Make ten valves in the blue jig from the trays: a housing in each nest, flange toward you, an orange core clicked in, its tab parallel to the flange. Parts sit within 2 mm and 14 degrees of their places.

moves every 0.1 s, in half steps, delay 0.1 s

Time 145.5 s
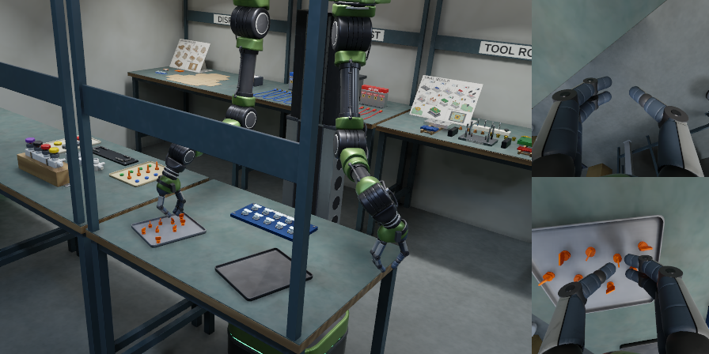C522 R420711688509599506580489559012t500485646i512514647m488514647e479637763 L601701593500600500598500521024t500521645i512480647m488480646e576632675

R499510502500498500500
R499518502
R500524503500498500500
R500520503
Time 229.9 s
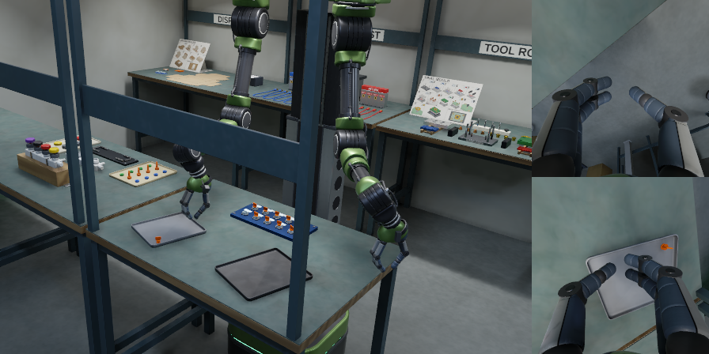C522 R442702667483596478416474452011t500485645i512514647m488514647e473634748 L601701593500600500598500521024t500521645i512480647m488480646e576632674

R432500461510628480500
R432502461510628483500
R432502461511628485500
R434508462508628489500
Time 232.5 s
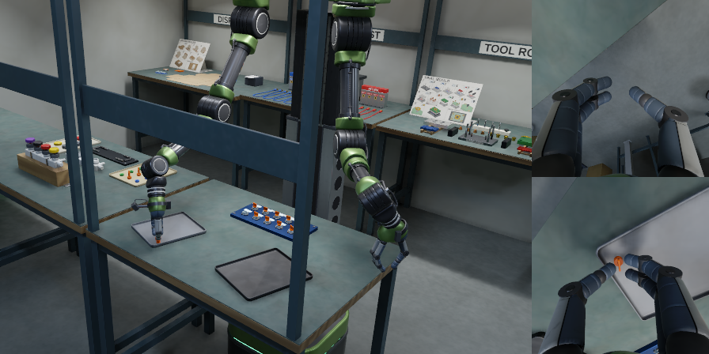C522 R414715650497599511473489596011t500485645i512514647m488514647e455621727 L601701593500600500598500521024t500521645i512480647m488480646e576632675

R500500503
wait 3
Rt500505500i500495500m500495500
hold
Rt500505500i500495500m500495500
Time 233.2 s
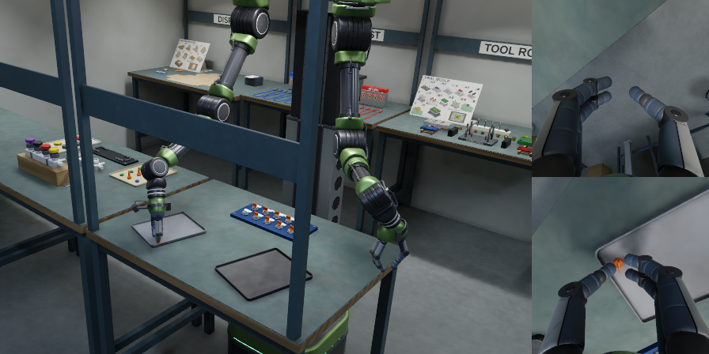C522 R414716650497599511473489596010t500486645i512513647m488513647e454620726 L601701593500600500598500521024t500521645i512480647m488480646e576632675

Rt500505500i500494500m500495500
Rt500505500i500494500m500495500
Rt500501499i500498499m500499499
Rt500504498i500497498m500497498
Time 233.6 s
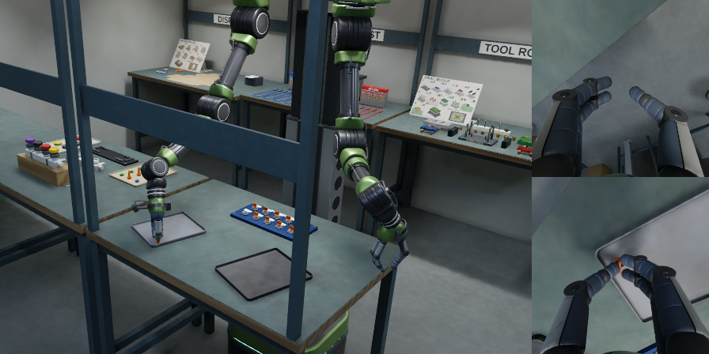C522 R414716650497599511473489596000t500491646i512508647m488508647e454620726 L601701593500600500598500521024t500521645i512480647m488480646e576632675

Rt500505497m500497498
R500486503t500506497i500496498m500496498
R502464501t500506498m500496499
R505446506498488499500t500505498
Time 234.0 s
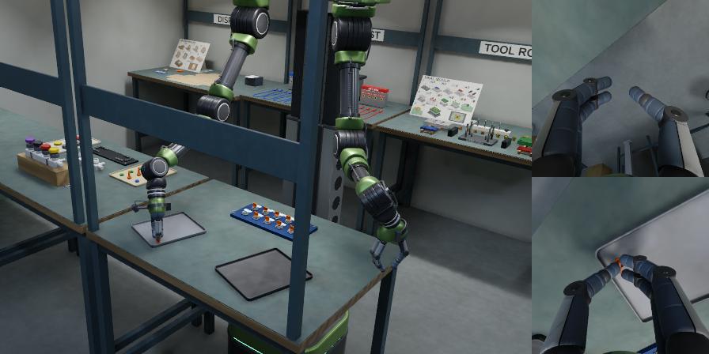C522 R414716651497599511473489596000t500492645i512508647m488508646e454621727 L601701593500600500598500521024t500521645i512480647m488480646e576632675

R514440515500468500500
R527446527500438500500
R543460539496406502500
R555472550494382505500
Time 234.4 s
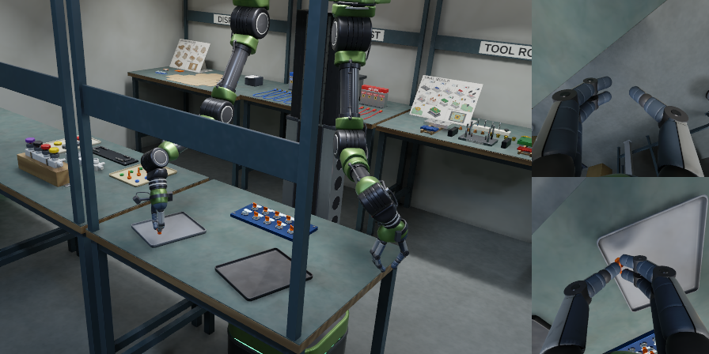C522 R416706652495599510459489590000t500492645i512508647m488508647e457624732 L601701593500600500598500521024t500521645i512480647m488480646e576632675

R562482555494370508500
R563490556496368512500
R565494557498368516500
R565496557500368520500
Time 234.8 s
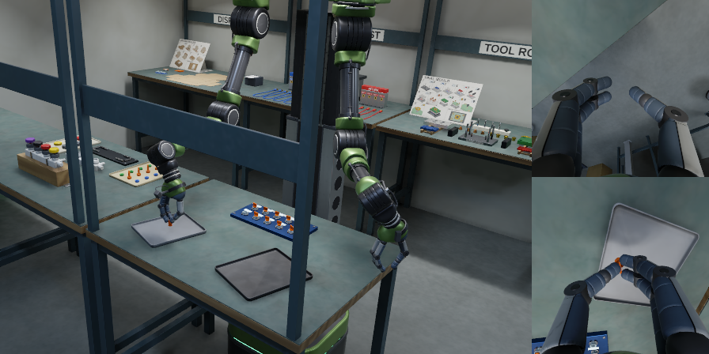C522 R425703660486599500411487543000t500492645i512508647m488508647e463629739 L601701593500600500598500521024t500521645i512480647m488480646e576632675

R565496557501368523500
R565496557503368527500
R565496557503370530500
R562496557504372535500
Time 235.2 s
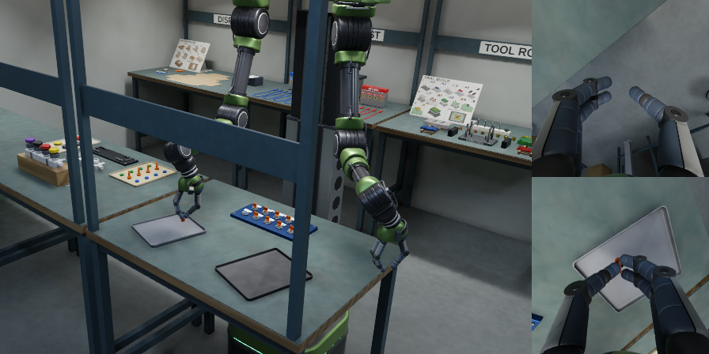C522 R434702667479597487405476479000t500492645i512508647m488508647e472634748 L601701593500600500598500521024t500521645i512480647m488480646e576632675

R562496557503372540500
R562498557506372539500
R563500556514372535500
R560502556522372531500
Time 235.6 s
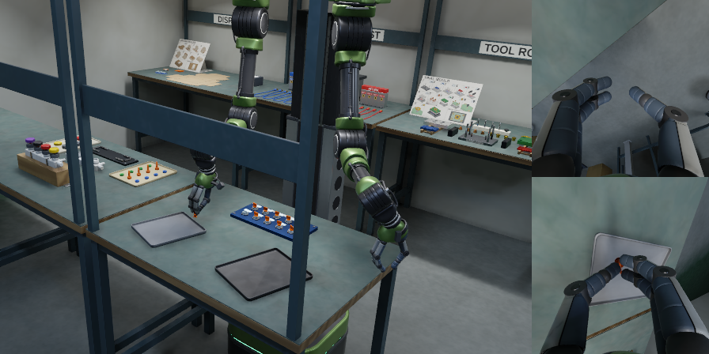C522 R446701677474591469460461417000t500492645i512508647m488508647e481637762 L601701593500600500598500521024t500521645i512480647m488480646e576632674

R559504555526372529500
R559504555524372528500
R559504555521370525500
R559504555519370521500
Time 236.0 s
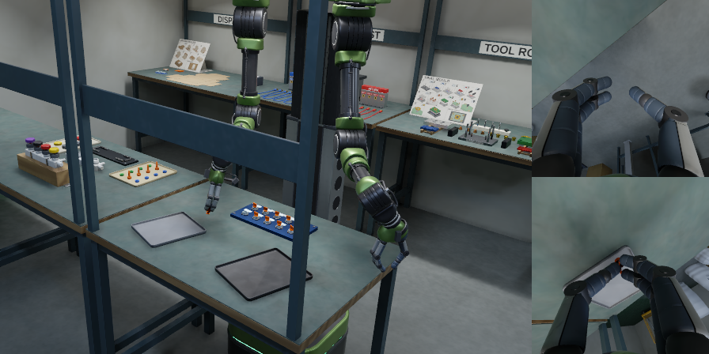C522 R456702686483592465533471410000t500492645i512508647m488508647e485638775 L601701593500600500598500521024t500521645i512480647m488480646e576632674

R559504555517368517500
R559504555517368515500
R557504554513366512500
R557504554511366508500
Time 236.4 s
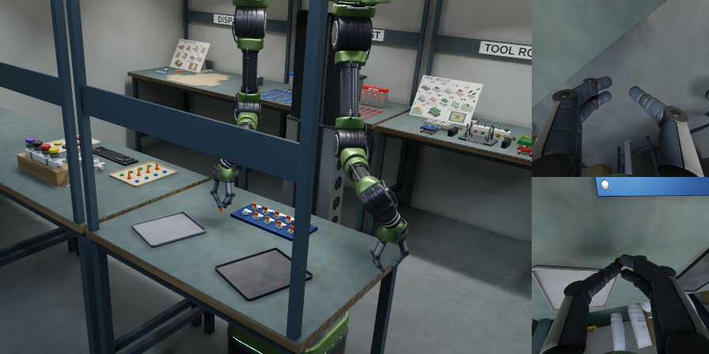C522 R465703693497594467584484448000t500492645i512508647m488508647e485636790 L601701593500600500598500521024t500521645i512480647m488480646e576632674

R557504554512366504500
R557506554509368501500
R558510552503368500500
R552516548497378498500m500495498
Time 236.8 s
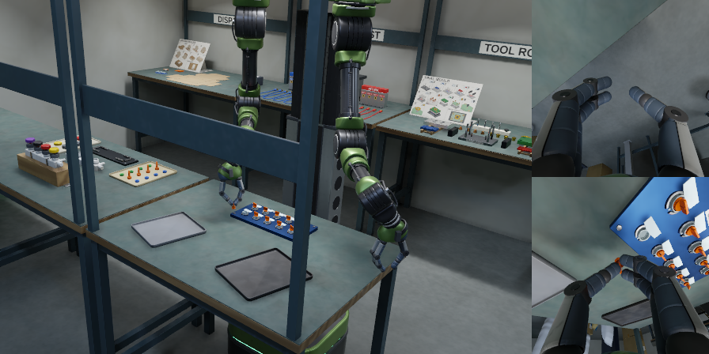C522 R476704702515597480597489521000t500492645i512508647m488508647e485632803 L601701593500600500598500521024t500521645i512480647m488480646e576632674

R540522537494398498500
R527522524494430498500
R513516512496460499500
hold
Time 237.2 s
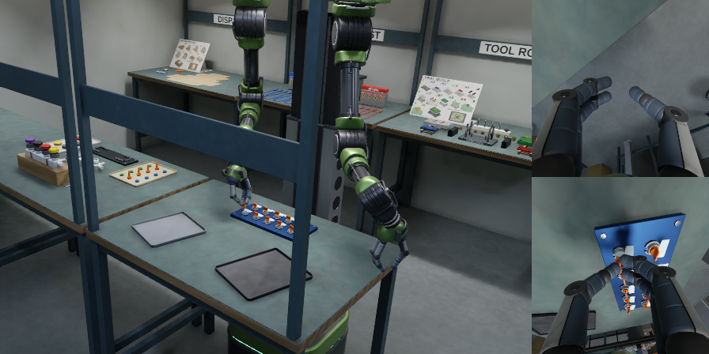C522 R484707709525597494563489577000t500492645i512508647m488507647e487629810 L601701593500600500598500521024t500521645i512480647m488480646e576632674

hold
hold
hold
R500504503500498500500
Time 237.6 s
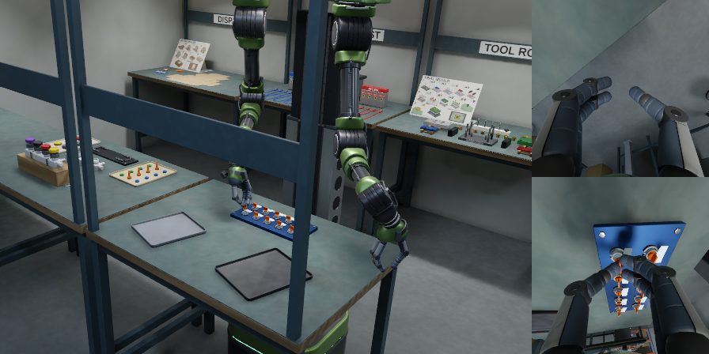C522 R486708710526596495553490584000t500492645i512508647m488507646e488629811 L601701593500600500598500521024t500521645i512480647m488480646e576632674

R499508502500496500500
R497510500
R499510502
R499508502
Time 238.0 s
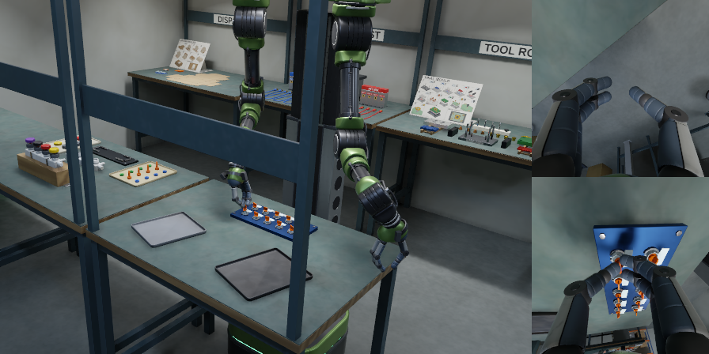C522 R485709710526596496552490585000t500492645i512508647m488507646e488629810 L601701593500600500598500521024t500521645i512480647m488480646e576632674

R499508502499498502500
R499506502500498503500
R502506501504498508500
R504506501511500515500
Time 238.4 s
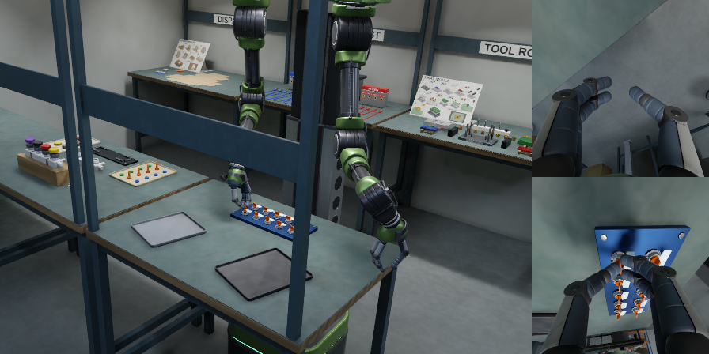C522 R485710710525597496551490585000t500492645i512508646m488507646e488630810 L601701593500600500598500521024t500521645i512480647m488480646e576632674

R508504499517500525500
R510504497519500529500
R509504494517500527500t500503500
R507504497513502519500t500502500m500497499
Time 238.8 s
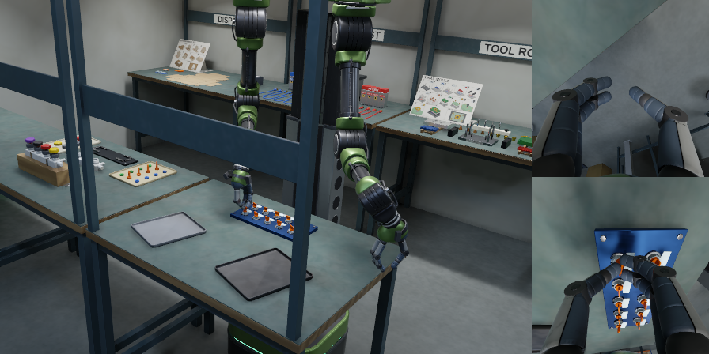C522 R486711710512599505552489585000t500493645i512508646m488506646e483631806 L601701593500600500598500521024t500521645i512480647m488480646e576632674

R504506501t500503499
Rt500504498
Rt500503499i500499500m500498499
hold
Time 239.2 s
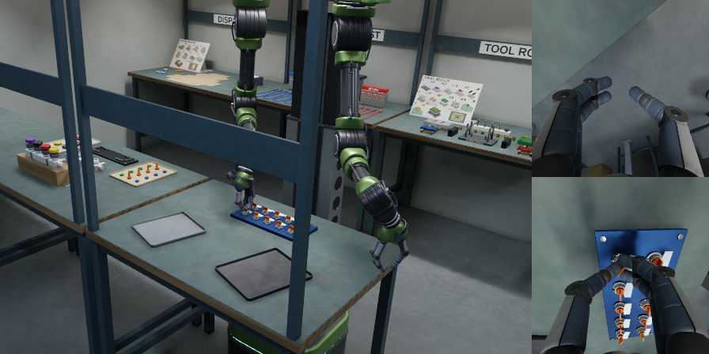C522 R487712709506599509554489584000t500493645i512506646m488506646e480633802 L601701593500600500598500521024t500521645i512480647m488480646e576632674

hold
hold
hold
Rt500501500m500499500
Rt500499500m500499500
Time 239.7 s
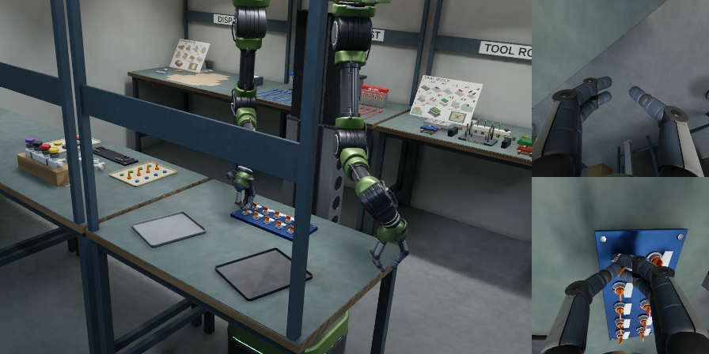C522 R487712709506599509554489584000t500493645i512506646m488506646e480633802 L601701593500600500598500521024t500521645i512480647m488480646e576632674

Rt500498500i500502500m500502500
Rt500497500i500503500m500503500
Rt500496500i500505500m500505500
Rt500492500i500509500m500508500
